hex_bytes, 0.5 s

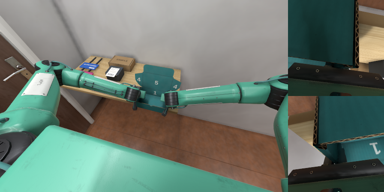R 176 560 423, 17 79 59, -96 0 28, 9. L -26 560 485, 20 72 66, -96 0 28, 9. Base. Head 15 51. Camera 589, 0 78 63, 100 0 0

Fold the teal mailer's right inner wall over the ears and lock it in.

67C8009218046F97FEFFF6947F19388157F7818FF8800800800800800
